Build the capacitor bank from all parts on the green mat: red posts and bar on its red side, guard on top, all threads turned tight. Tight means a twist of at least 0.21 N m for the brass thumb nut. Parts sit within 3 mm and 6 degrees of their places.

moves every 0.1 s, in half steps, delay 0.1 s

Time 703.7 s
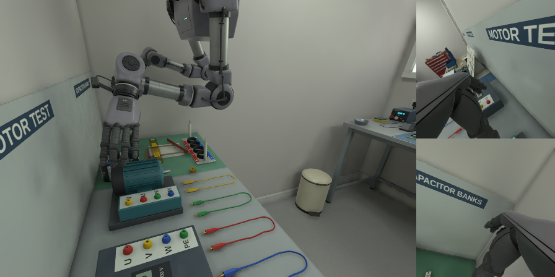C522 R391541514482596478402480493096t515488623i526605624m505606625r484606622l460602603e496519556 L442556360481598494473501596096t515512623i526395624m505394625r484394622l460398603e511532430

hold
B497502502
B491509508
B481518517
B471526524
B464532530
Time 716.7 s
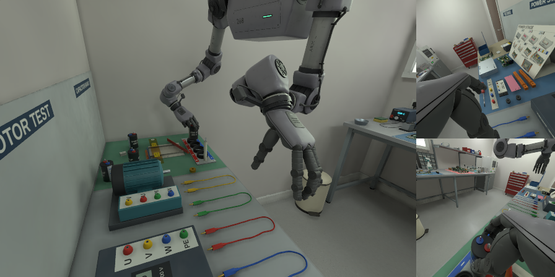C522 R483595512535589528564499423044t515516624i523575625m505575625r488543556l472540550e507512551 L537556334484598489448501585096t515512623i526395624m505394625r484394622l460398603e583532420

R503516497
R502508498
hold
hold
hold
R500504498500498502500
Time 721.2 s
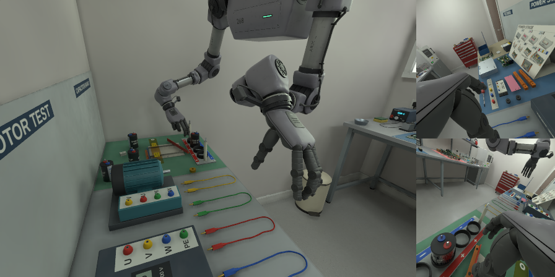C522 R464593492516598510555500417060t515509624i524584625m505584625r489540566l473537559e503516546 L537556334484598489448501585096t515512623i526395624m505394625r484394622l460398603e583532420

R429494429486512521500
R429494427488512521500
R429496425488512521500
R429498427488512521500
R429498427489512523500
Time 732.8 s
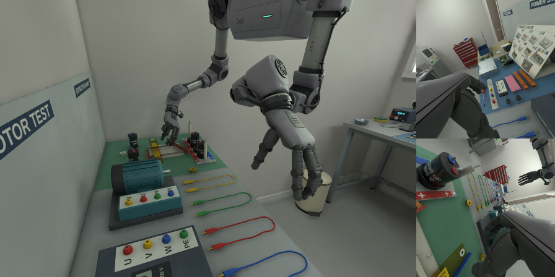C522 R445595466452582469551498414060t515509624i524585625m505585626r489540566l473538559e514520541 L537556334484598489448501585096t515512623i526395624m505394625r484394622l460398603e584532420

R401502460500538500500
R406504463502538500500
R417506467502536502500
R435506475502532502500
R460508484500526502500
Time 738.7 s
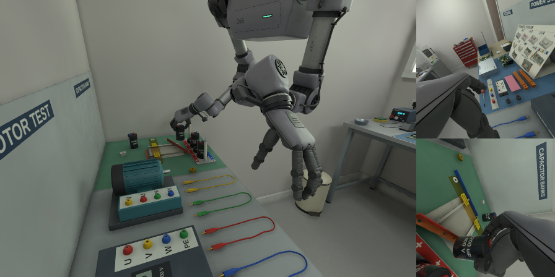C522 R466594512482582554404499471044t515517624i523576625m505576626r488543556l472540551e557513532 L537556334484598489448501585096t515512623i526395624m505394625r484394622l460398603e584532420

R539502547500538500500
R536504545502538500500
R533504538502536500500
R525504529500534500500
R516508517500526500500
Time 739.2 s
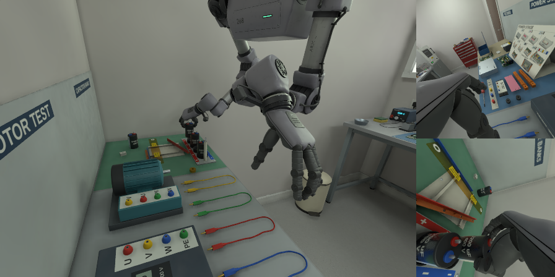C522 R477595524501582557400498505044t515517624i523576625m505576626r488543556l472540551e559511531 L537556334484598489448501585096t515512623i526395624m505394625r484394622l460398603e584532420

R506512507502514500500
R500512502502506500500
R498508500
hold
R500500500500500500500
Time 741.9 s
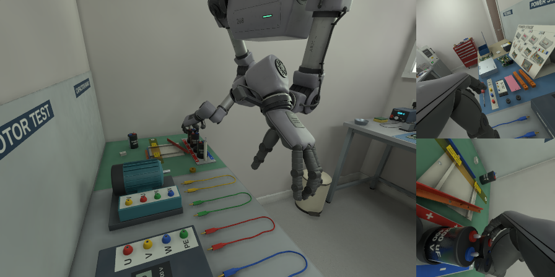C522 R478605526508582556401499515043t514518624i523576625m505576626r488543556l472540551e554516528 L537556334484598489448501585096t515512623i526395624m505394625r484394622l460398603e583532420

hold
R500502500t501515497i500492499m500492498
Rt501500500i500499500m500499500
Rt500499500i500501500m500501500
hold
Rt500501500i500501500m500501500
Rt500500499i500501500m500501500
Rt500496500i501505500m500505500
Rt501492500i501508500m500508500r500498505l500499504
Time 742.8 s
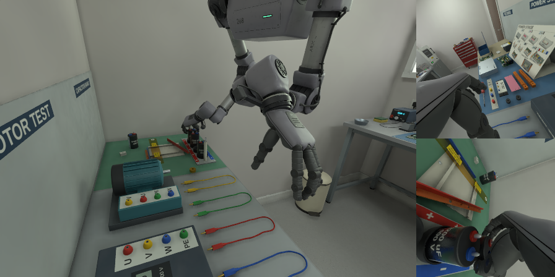C522 R478605526508582556401500515050t514514624i523579625m505580626r488543556l472540551e554516528 L537556334484598489448501585096t515512623i526395624m505394625r484394622l460398603e584532420

Rt501494500m500505499r500499505
Rt501498500i500502500r500499505l500499504
Rr500499505l500499504
Rr500499505l500499504
Rl500499503
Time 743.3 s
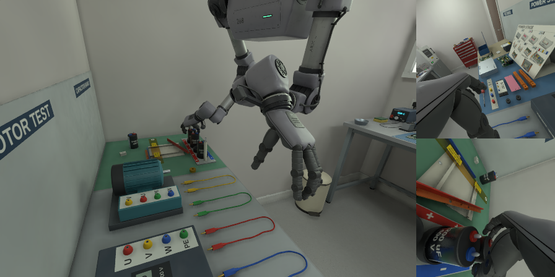C522 R478605526508582556401500515061t515509624i524584625m505584625r489540564l473539557e554516528 L537556334484598489448501585096t515512623i526395624m505394625r484394622l460398603e584532420

Rl500499502
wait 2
R500492498
R500478492
R486468485498498500500
R461464480498494500500
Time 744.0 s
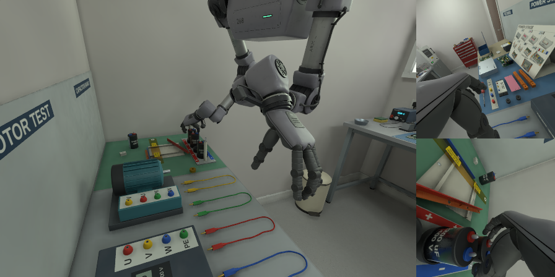C522 R478602524508583556401500515060t515509624i524584625m505584625r489540566l473538559e555515528 L537556334484598489448501585096t515512623i526395624m505394625r484394622l460398603e584532420

R432468478496492501500
R415478475496492501500
R403486476496492501500
R399490477496492501500
R401492478496492501500
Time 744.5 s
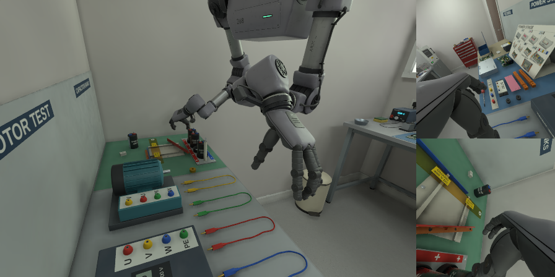C522 R457596518504585553400500508060t515509624i524584625m505584625r489540566l473538559e541522528 L537556334484598489448501585096t515512623i526395624m505394625r484394622l460398603e584532420

R401494476496492501500
R398496475496492501500
R399496477496492501500
R401498476496492501500
R399498477497492503500
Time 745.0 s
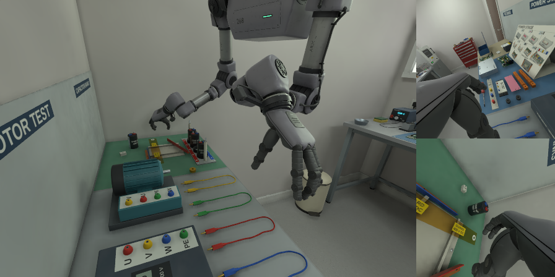C522 R430595512500586550400500501060t515509624i524584625m505584625r489540566l473538559e520528524 L537556334484598489448501585096t515512623i526395624m505394625r484394622l460398603e584532420

R401500476497492503500
R399500479496492501500
R408502481496492501500
R414504482496492501500
R433506486496494501500
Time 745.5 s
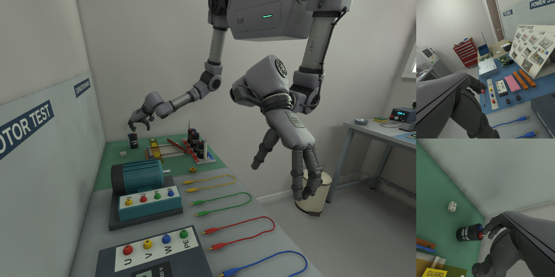C522 R404596506496588547400499494060t515509624i524584625m505584625r489540566l473538559e499529515 L537556334484598489448501585096t515512623i526395624m505394625r484394622l460398603e584532420

R455506491496494501500
R476506495
R491504498498498500500
hold
hold
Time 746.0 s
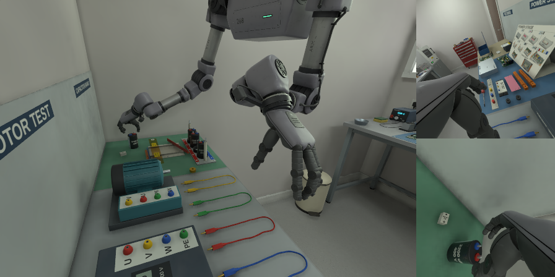C522 R395597504494589545400499490060t515509624i524584625m505584625r489540566l473538559e494528513 L537556334484598489448501585096t515512623i526395624m505394625r484394622l460398603e584532420

R501512504t500499500i500502500m500502500
R501524506t500496500i500504500m500504500
R502534508
R500536508
R498532511500498502500t500499500
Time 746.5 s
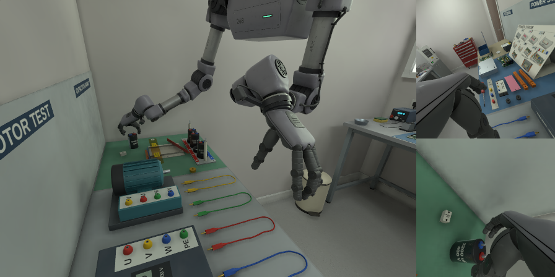C522 R395602505494589545400499490067t515506624i524588625m505588625r489540566l473538559e492528511 L537556334484598489448501585096t515512623i526395624m505394625r484394622l460398603e583532420

R498526509
R499514504
R500504500
hold
hold
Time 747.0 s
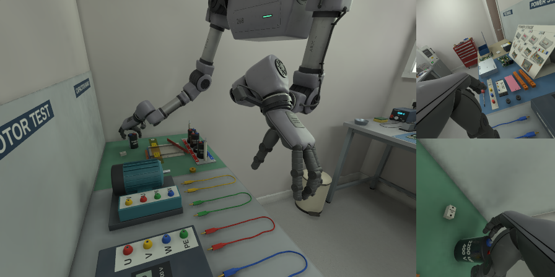C522 R395607507493589545401498489068t515505624i524588625m505588625r489540566l473538559e491528510 L537556334484598489448501585096t515512623i526395624m505394625r484394622l460398603e583532420

hold
Rt500503500i500499500m500498500
Rt500507500i500495500m500495500
Rt500510500i499492500m500492500
Rt500511500i499490500m500490500
Rt500511500i499489500m500489500
Rt500501500i500499500m500499500
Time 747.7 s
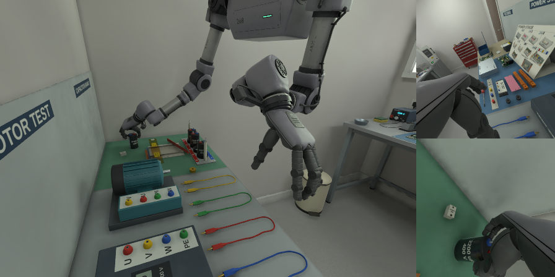C522 R395607507493589545401498489048t515516624i523578625m505579625r489540566l473538559e491528510 L537556334484598489448501585096t515512623i526395624m505394625r484394622l460398603e584532420

Rt501513498i500495499m500495499r500500498l500500499
Rt502526494i499489498m500489497r500500497l500500497
R500498500t503533491i499485497m500485495r500500497
R500486500t503531491r500500497l500500498
R500474500502496498500t503533490i499482496m500481494r500500497l500500498
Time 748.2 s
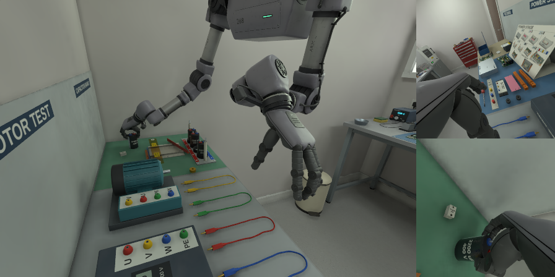C522 R395606506493589545401498489043t515519624i523577625m505578625r489540562l473538556e492528511 L537556334484598489448501585096t515512623i526395624m505394625r484394622l460398603e584532420

R502470498505486493500m500481495r500500497l500500498
R507472492506476490500r500500497l500500498
R518474490508470488500m500482495r500501497l500501498
R528476490507468486500
R539480490506466489500t503533490i499483497r500501498l500501498
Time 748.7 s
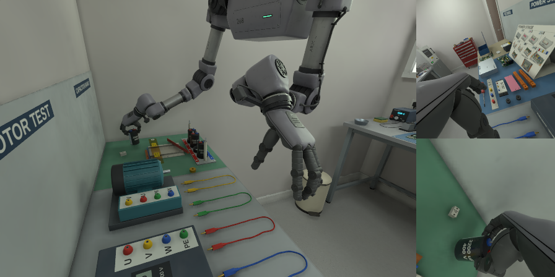C522 R399599505491587548405508469043t515519624i523576625m505577625r488541558l473538553e497528517 L537556334484598489448501585096t515512623i526395624m505394625r484394622l460398603e584532420

R545482490504464491500
R551484491501464494500t503531491i499484497m500483495r500501499l500501498
R553484491499464494500
R557484490499464494500
R555486490499464496500t502530492l500501500
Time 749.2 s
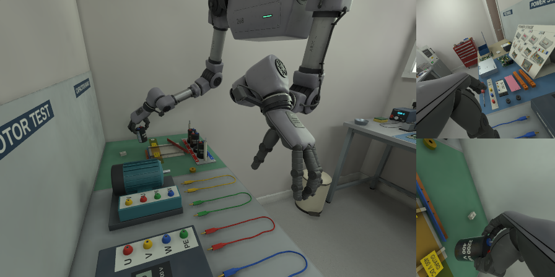C522 R412594502481587545422514439043t515518624i523576625m505577625r488542556l472540551e509525530 L537556334484598489448501585096t515512623i526395624m505394625r484394622l460398603e584532420

R558488492497464497500i499485497m500484496
R560490493497464497500
R562490493497464497500
R559490491497464497500
R560490493497464497500
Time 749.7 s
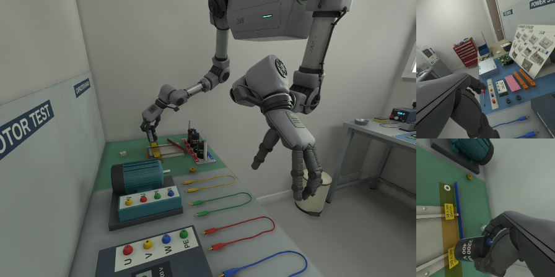C522 R428592499469589535447514416043t514518624i523576625m505577625r488542556l472540551e520519542 L537556334484598489448501585096t515512623i526395624m505394625r484394622l460398603e583532420

R560492493497464497500
R562492493497462497500
R560494493497464497500t503529492m500484495
R560494495496464499500
R558494496496464499500
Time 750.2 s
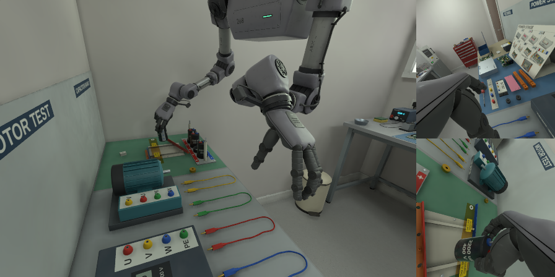C522 R444590497461590521478513403043t515518624i523576625m505577625r488542556l472540551e527510552 L537556334484598489448501585096t515512623i526395624m505394625r484394622l460398603e584532420

R558494496497462497500
R558496496497464497500
R556496496498464498500
R558498496498462498500
R554498496498464498500
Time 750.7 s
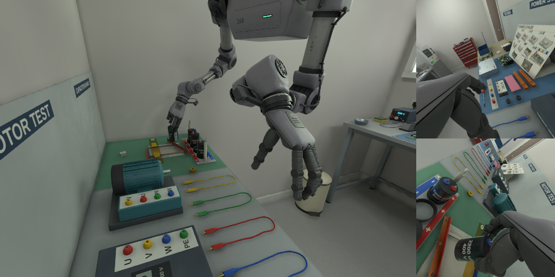C522 R460589495458591504513511401043t515518624i523576625m505577625r488542556l472540551e529501560 L537556334484598489448501585096t515512623i526395624m505394625r484394622l460398603e584532420

R553498497497464497500
R553500499497464497500
R551500499498462498500
R549500500498462498500
R547502500498462498500
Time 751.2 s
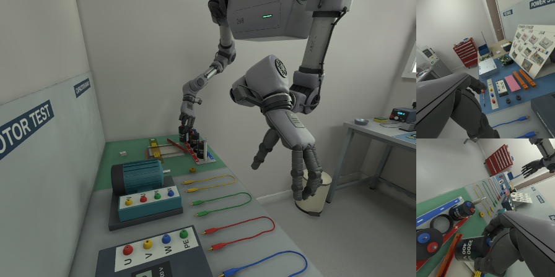C522 R474588494460591488545508411043t515518624i523576625m505577625r488542556l472540551e527495566 L537556334484598489448501585096t515512623i526395624m505394625r484394622l460398603e584532420

R545502500497464497500
R545504500497464497500
R539504502496464499500
R537506502496462499500
R532508505497464497500
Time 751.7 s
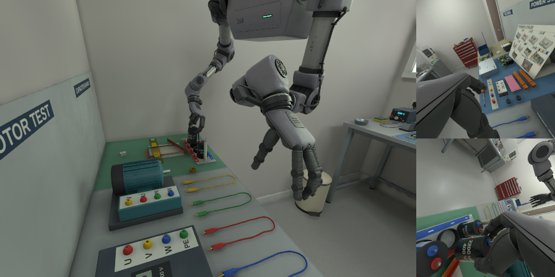C522 R485590493468591473573505431043t515518624i523576625m505577625r488542556l472540551e526494567 L537556334484598489448501585096t515512623i526395624m505394625r484394622l460398603e583532420

R526510507495464497500
R517514511495464497500
R509518512495464497500
R503518512493466495500
R498516511495472495500
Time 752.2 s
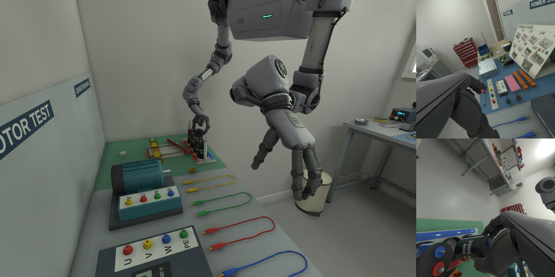C522 R490594495481589459591500459043t515518624i523576625m505577625r488542556l472540551e521498565 L537556334484598489448501585096t515512623i526395624m505394625r484394622l460398603e583532420

R496516509497482497500
R497516505500490498500
R498510502500496500500
R500506500
hold
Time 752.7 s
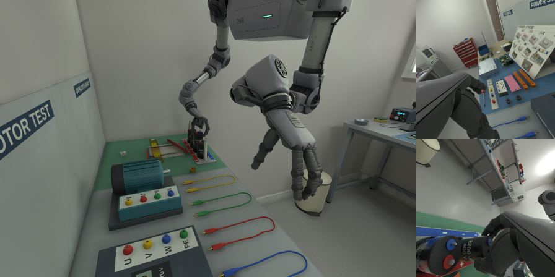C522 R490597497487589456595498468043t515518624i523576625m505577625r488542556l472540551e520502562 L537556334484598489448501585096t515512623i526395624m505394625r484394622l460398603e583532420

hold
hold
R499502504
R499506506498502498500
R497510507496502499500
R499512504
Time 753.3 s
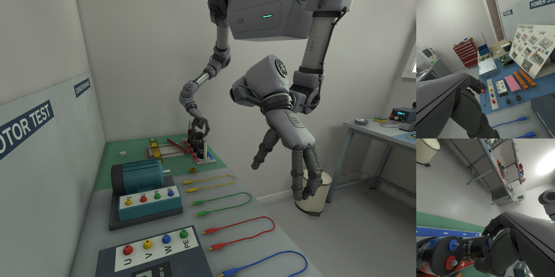C522 R490598497487589456594497467043t515518624i523576625m505577625r488542556l472540551e519502561 L537556334484598489448501585096t515512623i526395624m505394625r484394622l460398603e584532420

R500518502
R500522500
R500522500
R500518500
R500512500
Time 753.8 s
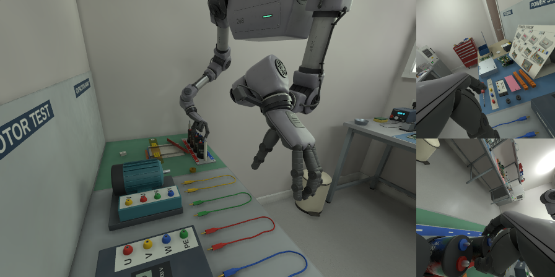C522 R490604498487588455594497467043t515518624i523576625m505577625r488542556l472540551e521506557 L537556334484598489448501585096t515512623i526395624m505394625r484394622l460398603e583532420

R500506500
hold
hold
R500492500
R500482500
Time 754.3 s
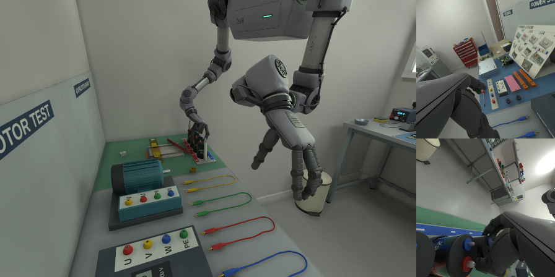C522 R490604498487588455594497467043t515518624i523576625m505577625r488542556l472540551e521506557 L537556334484598489448501585096t515512623i526395624m505394625r484394622l460398603e583532420

R500474502
R500474500
R500476500
R500480500
R500488500
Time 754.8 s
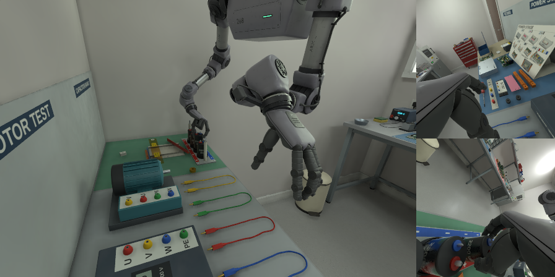C522 R490598498487588455594497467043t515518624i523576625m505577625r488542556l472540551e519501562 L537556334484598489448501585096t515512623i526395624m505394625r484394622l460398603e584532420

R500494500
hold
hold
hold
R500500500500498498500
R500502500499498496500
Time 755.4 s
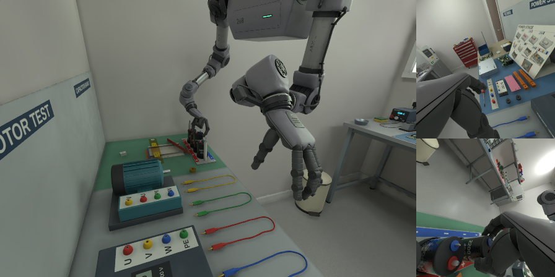C522 R490598498487588455594497467043t515518624i523576625m505577625r488542556l472540551e519501562 L537556334484598489448501585096t515512623i526395624m505394625r484394622l460398603e584532420

R498502500499498496500
R498502500499496496500
R498508500
R500512500
R502514500
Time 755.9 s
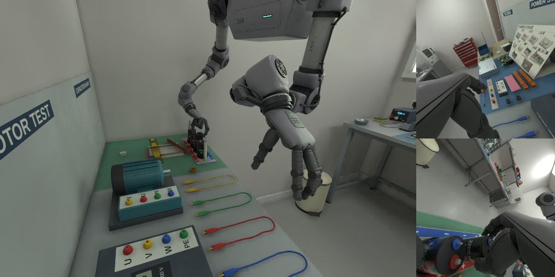C522 R490599498491588454595494469043t515518624i523576625m505577625r488542556l472540551e518504560 L537556334484598489448501585096t515512623i526395624m505394625r484394622l460398603e583532420

R500512500
R500508500
R502506500
R502502500
hold
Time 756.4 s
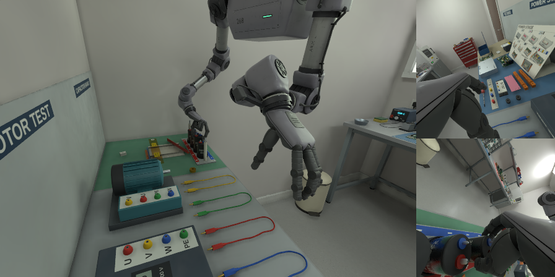C522 R490602498490588454595494469043t514518624i523576625m505577625r488542556l472540551e519505558 L537556334484598489448501585096t515512623i526395624m505394625r484394622l460398603e583532420

hold
R502506500
R502512500
R502514500t504530492i499486498m500484495
R500512500
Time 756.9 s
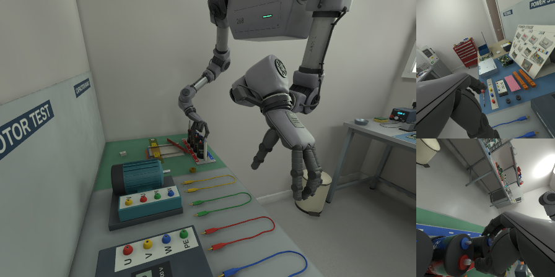C522 R490604498490588454595495469043t514518624i523576625m505577625r488542556l472540551e520507557 L537556334484598489448501585096t515512623i526395624m505394625r484394622l460398603e583532420

hold
R502502500
hold
Rt504528492i499487497
hold
hold
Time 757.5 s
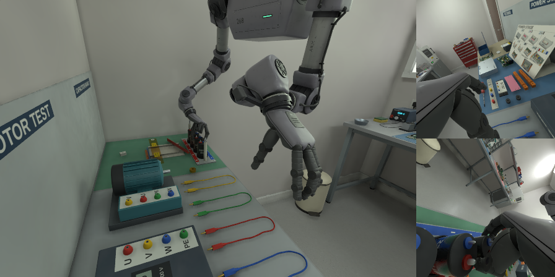C522 R490605498490588454595495469043t515518624i523576626m505577625r488542556l472540551e520508556 L537556334484598489448501585096t515512623i526395624m505394625r484394622l460398603e583532420

R500502500t501515498i500493499m500492498
Rt499500500i500500501m500501500
Ri500501500
Rt501500500
Rt501500500i500501500m500500499
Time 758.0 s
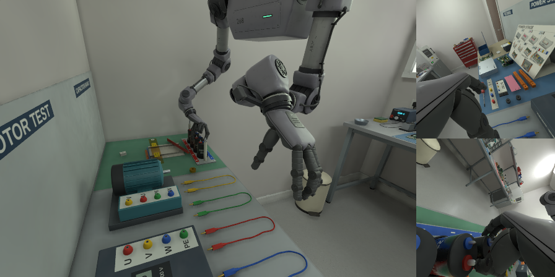C522 R490605498491588454595494469047t514516624i523577626m505579625r488542556l472540551e520508556 L537556334484598489448501585096t515512623i526395624m505394625r484394622l460398603e584532420

Rt501499500i500501500m500501500
Rt501495500i500505500m500504500
Rt501491500i501507500m500508500r500498505l500498504
Rt500494500i500505500r500498506l501497505
Rm500503500r500498506l501498506
